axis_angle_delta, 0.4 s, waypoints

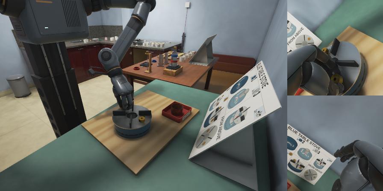R 598 70 558, 0 0 -100, 100 0 0, 96, tips 17 -13 122, 29 106 123, 6 107 125, -18 107 121. L 448 1 84, 1 2 -100, -97 25 -1, 15, tips 17 -32 123, 25 -65 125, 6 -62 125, -13 -40 61. Camera 823 -386 424, -50 73 -47, 83 56 -1

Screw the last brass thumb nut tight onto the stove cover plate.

right position: 0.1 -0.1 0.0; rotation: 0.25 0.22 -0.95 0.1
left position: -0.1 0.1 -0.1; rotation: 0.00 0.02 -1.00 56.1; gripper: 0.0; thumb: 0.1 -1.9 -0.6; index: -0.1 1.4 -0.5; middle: 0.0 0.7 -0.3; ring: 0.0 -0.1 -0.3
